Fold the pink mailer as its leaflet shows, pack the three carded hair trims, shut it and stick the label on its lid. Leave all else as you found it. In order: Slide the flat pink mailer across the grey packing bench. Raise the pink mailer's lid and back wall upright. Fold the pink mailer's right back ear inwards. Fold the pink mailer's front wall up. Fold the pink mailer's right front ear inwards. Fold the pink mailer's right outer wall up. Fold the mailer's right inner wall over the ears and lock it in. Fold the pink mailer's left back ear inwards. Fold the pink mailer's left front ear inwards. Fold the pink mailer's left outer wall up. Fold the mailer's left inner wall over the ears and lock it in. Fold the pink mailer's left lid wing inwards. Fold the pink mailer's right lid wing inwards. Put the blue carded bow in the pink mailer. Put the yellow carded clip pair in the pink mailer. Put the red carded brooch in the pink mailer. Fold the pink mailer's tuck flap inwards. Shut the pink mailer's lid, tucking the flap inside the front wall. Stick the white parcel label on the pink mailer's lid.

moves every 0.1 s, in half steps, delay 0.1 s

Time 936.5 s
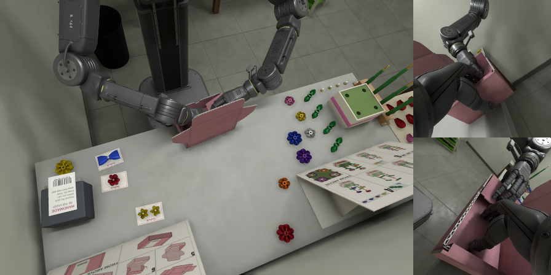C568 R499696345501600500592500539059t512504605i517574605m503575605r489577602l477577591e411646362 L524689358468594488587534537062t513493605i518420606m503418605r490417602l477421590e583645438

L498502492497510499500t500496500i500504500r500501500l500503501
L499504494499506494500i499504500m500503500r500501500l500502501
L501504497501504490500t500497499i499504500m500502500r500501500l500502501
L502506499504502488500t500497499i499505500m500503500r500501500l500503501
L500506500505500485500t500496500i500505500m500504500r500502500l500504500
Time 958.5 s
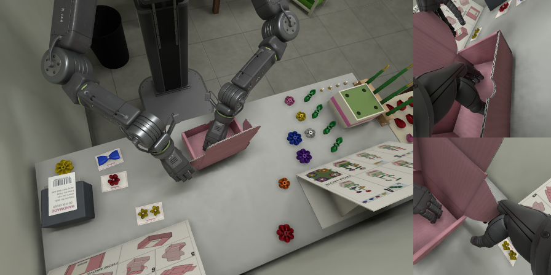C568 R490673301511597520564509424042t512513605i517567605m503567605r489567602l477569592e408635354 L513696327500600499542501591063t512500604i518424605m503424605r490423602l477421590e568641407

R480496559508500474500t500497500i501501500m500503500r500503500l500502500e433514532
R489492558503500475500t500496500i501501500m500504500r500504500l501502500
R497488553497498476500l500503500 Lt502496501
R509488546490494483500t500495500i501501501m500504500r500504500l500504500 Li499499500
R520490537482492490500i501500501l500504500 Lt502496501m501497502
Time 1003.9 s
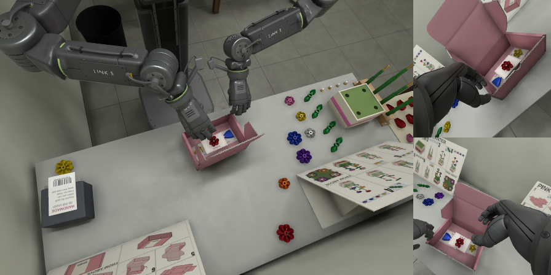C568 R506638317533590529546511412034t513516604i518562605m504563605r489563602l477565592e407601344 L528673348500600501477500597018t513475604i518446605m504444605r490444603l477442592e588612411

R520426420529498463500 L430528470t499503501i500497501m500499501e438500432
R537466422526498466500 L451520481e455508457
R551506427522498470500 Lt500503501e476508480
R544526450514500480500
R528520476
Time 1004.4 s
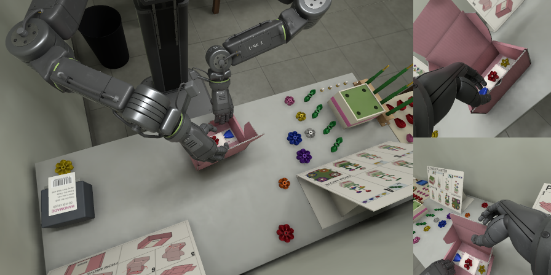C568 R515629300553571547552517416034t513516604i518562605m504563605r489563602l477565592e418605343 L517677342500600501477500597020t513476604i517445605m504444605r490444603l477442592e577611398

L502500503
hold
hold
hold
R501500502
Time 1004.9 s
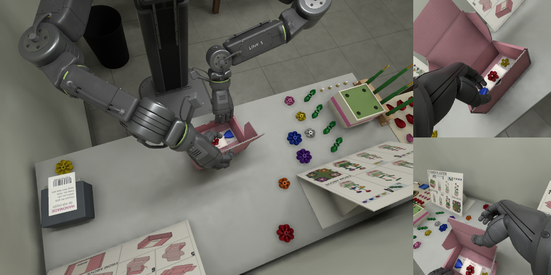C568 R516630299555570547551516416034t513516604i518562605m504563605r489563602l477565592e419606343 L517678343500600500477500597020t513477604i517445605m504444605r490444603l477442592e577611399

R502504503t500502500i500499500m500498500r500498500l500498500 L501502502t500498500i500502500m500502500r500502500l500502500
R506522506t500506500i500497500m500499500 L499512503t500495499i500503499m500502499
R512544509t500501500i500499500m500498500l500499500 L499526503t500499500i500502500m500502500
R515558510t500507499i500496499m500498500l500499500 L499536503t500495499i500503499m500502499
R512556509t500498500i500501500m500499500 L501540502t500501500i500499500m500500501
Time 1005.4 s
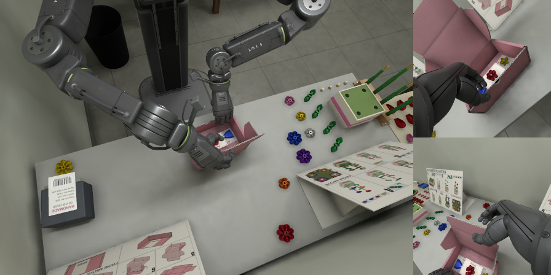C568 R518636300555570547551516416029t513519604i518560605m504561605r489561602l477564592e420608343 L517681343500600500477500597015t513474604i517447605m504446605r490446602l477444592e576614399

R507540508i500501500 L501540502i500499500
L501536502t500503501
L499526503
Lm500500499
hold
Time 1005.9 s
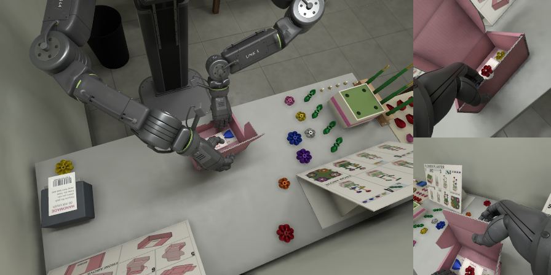C568 R518641300555570547551516416030t513518604i518561605m504561605r489561602l477563592e420611343 L517688343500600500477500597017t513475605i517446605m504446606r490446602l477444592e575618399

Rt500502500i500498500m500498500r500497500l500498500 Lt500497500i500502500m500504499r500504500l500503500
Rt500504500i500496500m500496500r500495500l500495500 Lt500494500i500504500m500505500r500506500l500505500
Ri500496500m500496500r500495500 Li500504500l500505500
Ri500496500m500496500r500495500l500495500 Lt500495500i500504500m500504500r500506500l500505500
Rt500503500i500496500m500496500r500495500l500495500 Lt500495500i500504500m500505500r500506500l500505500
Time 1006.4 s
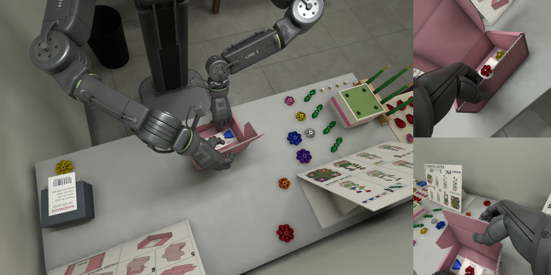C568 R518641300555570547551516416023t513522604i518557605m504557605r489556602l476558592e420611343 L517688343500600500477500597007t513470605i517450605m504451605r490452603l477449592e575618399

Ri500496500m500496500r500495500l500494500 Lt500495500i500504500r500506500l500505500
Rt500503500i500496500m500496500r500495500l501494500 Lt500495500i500505500m500505500l500505500
Rt500503500i500496500m500496500r500495500l501494500 Lt500493497i500504498m500501499
Rt499503500i500495500m500496500r500495500l500494500 Lt502478489i499512495m500505497l501503500
Rt499503500i500495500m500495500r500495500l500494500 Lt505465477i499519490m500508494
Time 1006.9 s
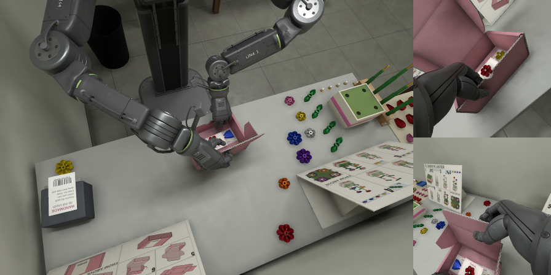C568 R518641300555570547551516416013t513525604i518551605m504551605r489548602l477549592e420611343 L517688343500600500477500597000t513465604i517453605m504455605r490458603l476456592e575618399

Rt500503500i500495500m500495500r500495500l500495500 Lt506463474i499521488m501510494
Rt500504500i500495500m500495500r500495500 Lt506464475i499522488m501511494r501507496
Ri500495500m500495500 Lt505466476r501508496
Rt500504500i500495500m500496500
Rt500504500m500497500
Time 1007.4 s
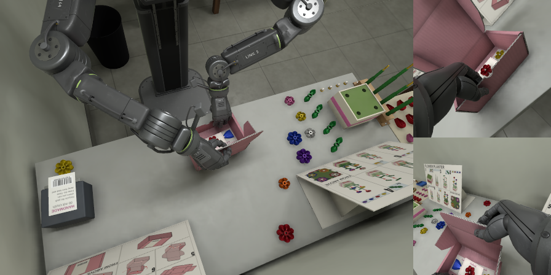C568 R518641300555570547551516416003t513529604i518544606m504544605r489543603l477544592e420611343 L517688343500600500477500597000t514463603i518453605m504456604r489459602l477457592e575618399

Rt501506498i499496498m500499499r500497500l500497500
Rt503522490i498488494m500495496r500496500l500495500 Li498522488r502505498
Rt505535479i498481489m501491494
R499498503499500498500t506537476i499478488m501489494r502492496
R500500504488500491500i501478487r502491495 Lr501506497
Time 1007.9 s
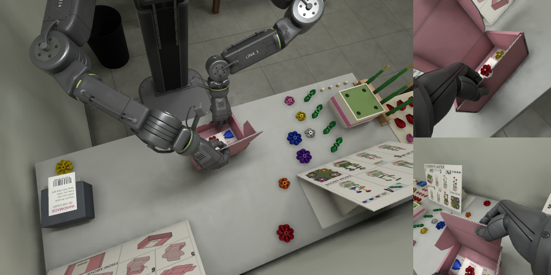C568 R518641300555570546551516416000t513533603i516542605m505542604r489541603l477540592e420611343 L517688343500600500477500597000t514463603i518453605m504456604r490458602l477457592e575618399

R499500505475500485500l501498499
R497500507466500479500r502493496
R495500508463500478500i498478487m502491495
R495500508462500476500
R496500509462500476500t503534478i498476486r501496498 Lt503466477
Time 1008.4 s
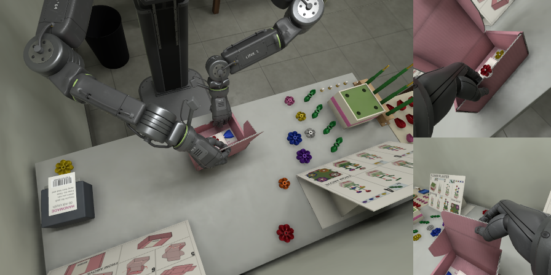C568 R518641301564570531552490415000t515534603i518543605m503541604r490538602l478538591e413616345 L517688343500600500477500597000t514463603i518453605m504456604r490459602l477457592e575618399

R494502513462500476500
R493502519462500476500e465526516
R490502522462500476500
R489502525462500476500t501533479i498474485
R491506527462500476500
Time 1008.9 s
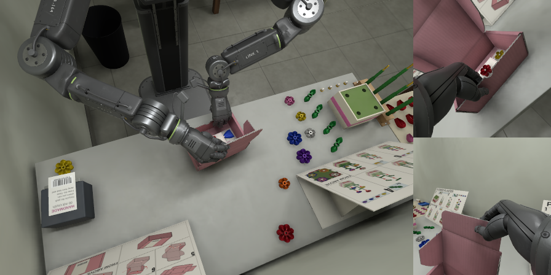C568 R517641302575565514548462421000t516535603i517544606m504541604r490537601l478538591e407620348 L517688343500600500477500597000t514463603i518453605m504456604r490459602l477457592e575618399

R491508524460500477500
R491512524460500477500
R491516524459500476500t500532479i498473484 Li498523488r501507496
R490522522461500474500
R492528521462500476500
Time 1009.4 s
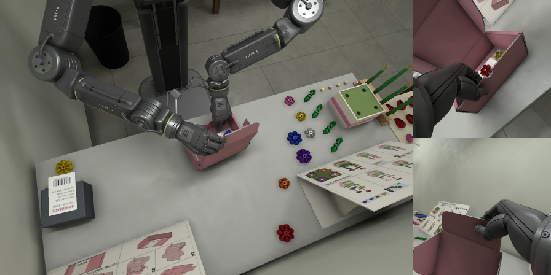C568 R515642307586551496538431438000t516536602i517545606m504541604r490537601l478538591e403636357 L517688343500600500477500597000t514463603i518453605m504456604r489459602l477457592e575618399

R493534519462502476500t499531480i497471483r500499500
R494538518462502476500
R497544514462502476500t503531478i498474486m501490494r501496498
R497546511463500478500 Lt502466477i498523487r502506497
R500548507463500478500
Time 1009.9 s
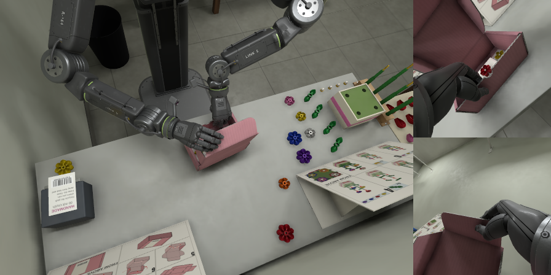C568 R514645310593534484525412458000t516537602i518546606m503543605r489541603l477540592e404643362 L517688343500600500477500597000t514463603i518453605m504456604r489459602l477457592e575618399

R501550506464500480500
R504552502466500479500 Lr502508496
R503550501469500479500
R503540501480500486500
R504530502491500494500 Lt502466478r500507496
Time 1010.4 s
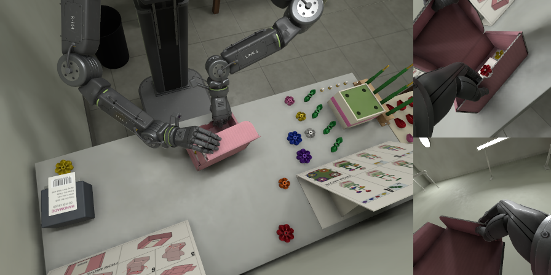C568 R514651310597512477509401486000t513534603i517543605m502544605r488545604l475544594e412648364 L517688343500600500477500597000t514463603i518453605m504456604r491459602l477457592e575618399

hold
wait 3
Lt500473484i498518491m500507496r501504498
Lt500490496i499506498m500503499r501501499
Lt500501500i500499500m500499500r500499500
Lt500501500i499499500r500499500l500498500
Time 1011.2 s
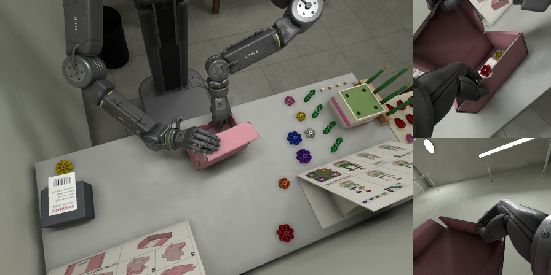C568 R514652310597509476507401490000t513533603i517542605m502545606r488546605l475545594e415649364 L517688343500600500477500597000t514464604i518453605m503456605r489459602l477457592e575618399

Lt500502500i500498500m500498500r500498500l500497500
Lt500502500i500498500m500498500r500498500l500496500
R503516501 Lt499507500i500495500m500494500r500493500l500494500
Lr500493500l500491500
Li500497500r501492500
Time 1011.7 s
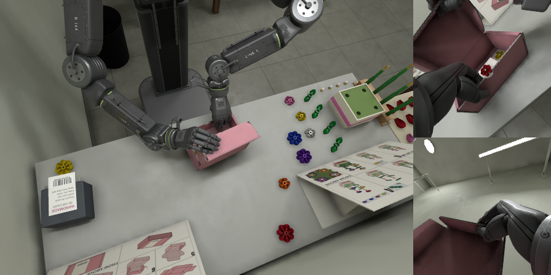C568 R514652310597509476507401490000t513533603i517542605m502545606r488546605l475545594e415649364 L517688343500600500477500597008t514470604i518448605m503451605r489454602l477452592e575618399

Li500501500
L500496500t500504501i500499500m500497501r501494500l500496500
L500478500t500509501i500493500m500492501r500491500l500492500e501482495
L503456501t499514500i500487500m500486500r500487500l500488500
L514442503498502501500t500517500i500483500m500484500r500483500l499483500
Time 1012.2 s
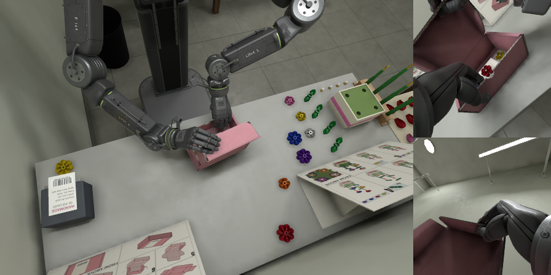C568 R514652310597509476507401490000t513533603i517542605m502545606r488546605l475545594e415649364 L517686343500600500477500597022t513478605i518443606m503444606r490443602l477441592e575617399

L532440506496502505500t500514500i500487500m500486500l500486500
L566452516490506511500r500492500
L598468523486508516500e588472599
L621476525484508519500e594472623
L626476522486506523500e581474629
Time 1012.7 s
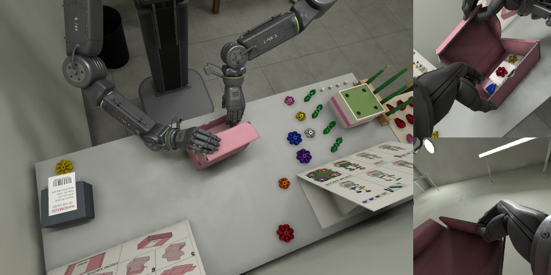C568 R514652310597509476507401490000t513533603i517542605m502545606r488546605l475545594e415649364 L531676346492599493481505598054t513494605i518428606m503427606r490428602l477425592e589609413

L614460503493498530500e562462610
L597444483501490537500
L579432464508482540500
L565426456512478539500
L554426451515478540500
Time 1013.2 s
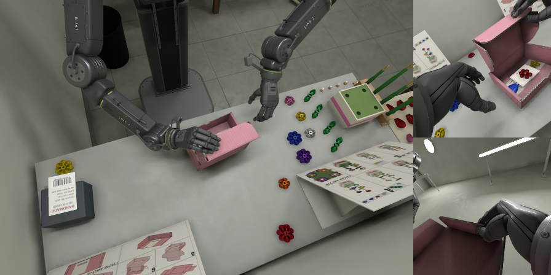C568 R514652310597509476507401490000t513533603i517542605m502545606r488546605l475545594e415649364 L549666344471595492475501597054t513494605i518428606m503427606r490428602l477425592e598603428

L544426445515478540500
L526432435513478541500
L505440424513480541500
L478452413510482540500
L457460402509482541500
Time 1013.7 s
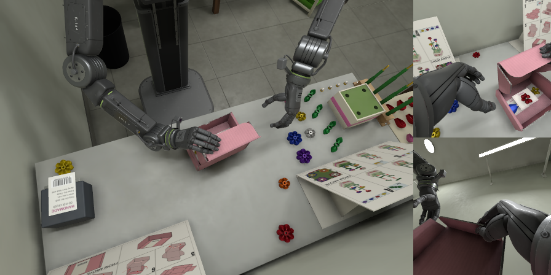C568 R514652310597509476507401490000t513533603i517542605m502545606r488546605l475545594e415649364 L555652331446584495463482591054t513494605i518428606m503427606r490428602l477425592e597597425

L442466397508482540500e451510411
L442470400507484538500e446512416
L455482429505488527500
L475492463
hold
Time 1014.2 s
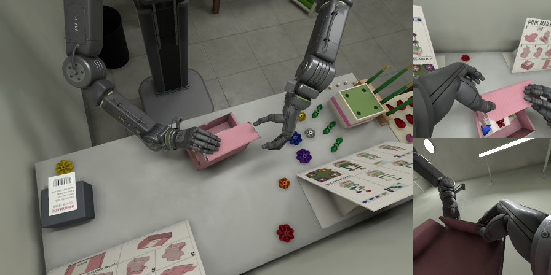C568 R514652310597509476507401490000t513533603i517542605m502545606r488546605l475545594e415649364 L544645312427568492460467585054t513494605i518428606m503427606r490428602l477425592e587598408

hold
hold
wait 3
L499502498
hold
hold
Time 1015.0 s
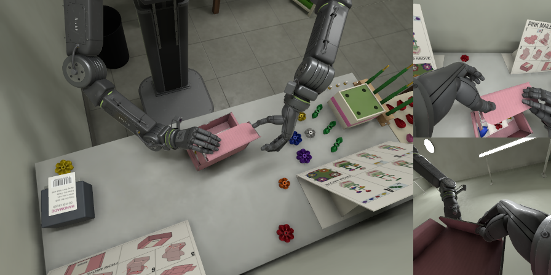C568 R514652310597509476507401490000t513533603i517542605m502545606r488546605l475545594e415649364 L544645311426567491460466585054t513494605i518428606m503427606r490428602l477425592e587599407

hold
L485514502496498498500
L468528505493498497500
L456536505491498496500
L455536506493498497500
L463530504495498499500
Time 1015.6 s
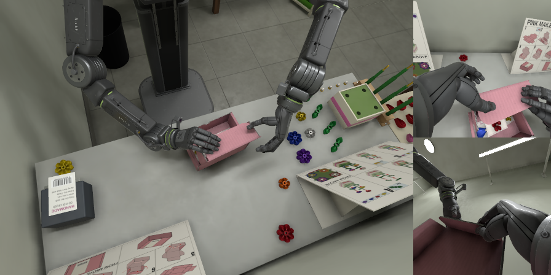C568 R514652310597509476507401490000t513533603i517542605m502545606r488546605l475545594e415649364 L540648311427568489458470586054t513494605i518428606m503427606r490428602l477425592e586599407

L473522502
L481516500497498499500
Rt504529484i499483491m502490495r502491496l501496499 L486514499
Rt501510496i500494497m501497498r501497499l501498499
Rt501500500i500501500m500501500r500501500l500501500
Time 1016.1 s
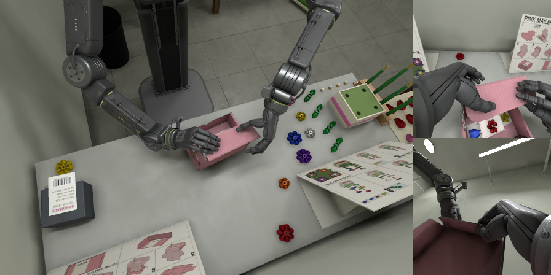C568 R514652310597509476507401490000t512532603i517542605m502545606r487546605l475546594e415650364 L534653311428568486457472586055t514495605i518428606m503427606r490428602l477425592e585601405

Rt501500499i500502500m500501500l500501500
Rt501499499i500503500m500502500r501501499l500501500 L498500501t499499500
Rt501499499i500503500m500501499r501500499l501500499
Rt501495500i500507500m500506499r501504499l502503499
Rt500490501i500511500m500511499r501508498l502512497
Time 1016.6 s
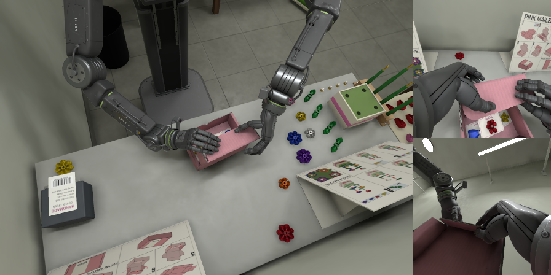C568 R514654310597510477507401488005t513530603i517546605m502549606r488551605l475551594e414650364 L533654311428568486457472586054t513494605i518428606m503427606r490428602l477425592e585601405

Rt500492502m501511499r502508498l502511497
Rt500496501m501505500r502508497
R495498503t500498501i500504500m501501500r501503499l500503499
R472496508t500496500i500505500m501502500r500503499l499502500
R446492514r500501500
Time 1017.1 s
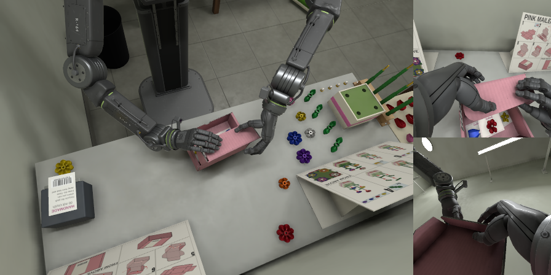C568 R514654310597511477508401487024t513521604i517557605m503558605r490561602l477562591e414650364 L533654311428568486457472586055t514495605i518428606m503427606r490428602l477425592e585601405

R425492520t500497500 Lt498498499
R419490521
R417490518501500502500 Lt497497499
R417492510503502505500
R419498498511508514500 Lt497497500
